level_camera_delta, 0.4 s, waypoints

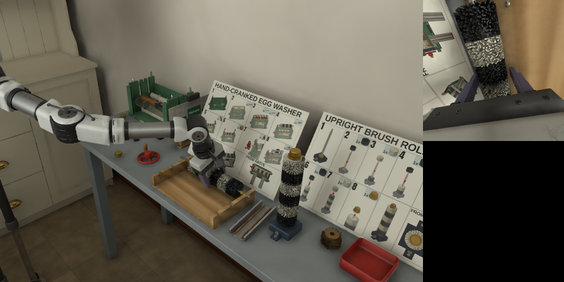R 8 711 1010, 24 94 23, -67 34 -66, 68. Base. Camera 1529, 0 49 87, 100 0 0

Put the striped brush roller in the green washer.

R500500500500500500469 B500501500
